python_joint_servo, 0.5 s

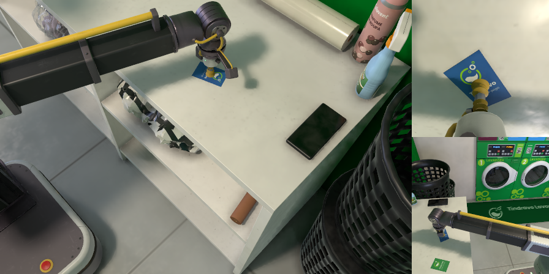R joints -68 91 155 155 0 -91 68, 349 730 902, 0 0 -100, 0 -100 0, 0. Torso joints 583. Camera 787 255 1727, -33 35 -88, 71 71 2
arm.servo_j([-1.181, 1.586, 0.155, 0.155, 0.000, -1.586, 1.181])
arm.gripper.move(0.000)
torso.move(0.583)

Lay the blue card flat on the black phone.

arm.servo_j([-1.174, 1.614, 0.157, 0.157, 0.000, -1.614, 1.055])
